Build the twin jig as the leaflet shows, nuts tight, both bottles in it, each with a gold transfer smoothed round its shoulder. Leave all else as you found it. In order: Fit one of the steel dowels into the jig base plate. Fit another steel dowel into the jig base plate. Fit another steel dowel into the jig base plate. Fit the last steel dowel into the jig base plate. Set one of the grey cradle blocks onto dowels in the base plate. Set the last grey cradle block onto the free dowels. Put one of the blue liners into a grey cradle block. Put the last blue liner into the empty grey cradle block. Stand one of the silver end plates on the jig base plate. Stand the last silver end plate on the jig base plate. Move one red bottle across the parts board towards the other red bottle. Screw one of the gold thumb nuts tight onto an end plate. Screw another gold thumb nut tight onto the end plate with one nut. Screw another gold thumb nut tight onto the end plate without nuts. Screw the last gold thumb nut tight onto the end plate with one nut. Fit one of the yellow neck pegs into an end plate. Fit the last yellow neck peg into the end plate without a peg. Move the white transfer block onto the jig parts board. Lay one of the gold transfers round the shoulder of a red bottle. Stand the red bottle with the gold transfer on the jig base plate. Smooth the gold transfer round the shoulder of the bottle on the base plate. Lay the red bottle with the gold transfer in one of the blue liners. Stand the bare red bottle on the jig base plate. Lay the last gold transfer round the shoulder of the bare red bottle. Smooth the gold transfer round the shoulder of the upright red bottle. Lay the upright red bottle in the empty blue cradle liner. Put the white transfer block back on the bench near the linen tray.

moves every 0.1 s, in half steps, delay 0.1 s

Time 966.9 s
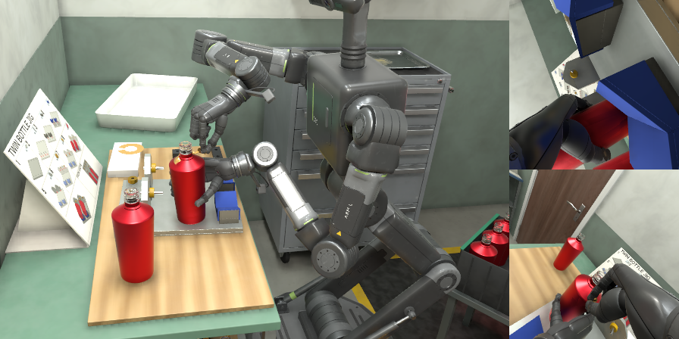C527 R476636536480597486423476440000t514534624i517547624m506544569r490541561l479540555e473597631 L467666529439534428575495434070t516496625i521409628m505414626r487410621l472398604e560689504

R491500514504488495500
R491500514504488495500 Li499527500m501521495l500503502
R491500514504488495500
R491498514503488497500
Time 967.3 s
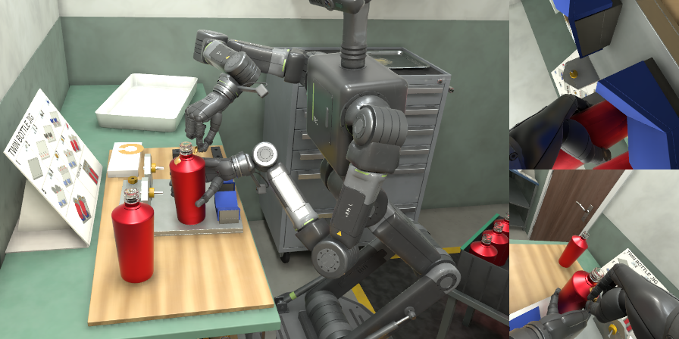C527 R474636539486598487428481433000t514534624i517547624m506544569r490541561l479540555e473599638 L467666529439534428575495434070t516497625i521410628m505414626r487410621l472399604e560689504

R494498511503490497500 Lt496450491i500523501l500501500
R498498506
Li499525500l499498499
Li499528500l499500500
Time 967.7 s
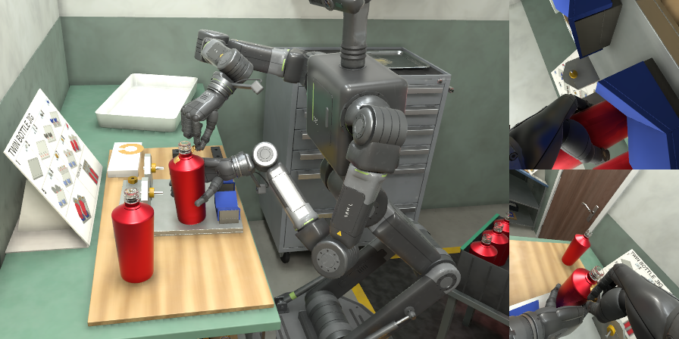C527 R472636541488599488431483429000t514534624i517547624m506544569r490541561l479540555e474599641 L467666529439534428575495434070t514496625i522408628m505414627r487410621l473399604e560689504

Ll499503502
Lt499450491i499524500m499522494l499500500
hold
R503498499 Lt499450491i499522500l500502501
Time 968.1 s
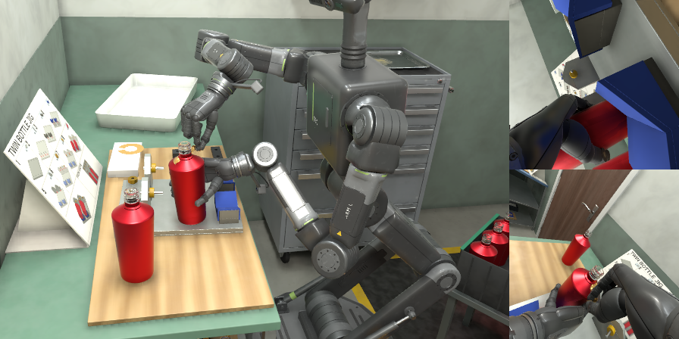C527 R472636541488599488431483430000t514534624i517547624m506544569r490541561l479540555e474599640 L467666529439534428575495434069t515497625i522410628m505414626r487410621l472397603e560689504

Ll500503502
R503498499
hold
hold
hold
hold
Ll501501501
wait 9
L502496501500502500500e495496490
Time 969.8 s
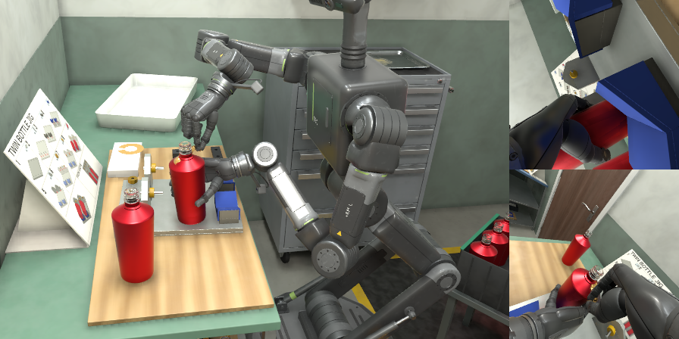C527 R472636541488598488431483430000t514534624i517547624m506544569r490541561l479540555e474599640 L467666529439534428575495434069t516496625i522410628m505414626r487410621l472397603e560689504

R504498499500502500500 L502496501500504500500e491494478
R504498499500504500500 L503496499500508500500
R504498499500508500500 L504496499500512500500
R504498501500510500500 L504496499500516500500
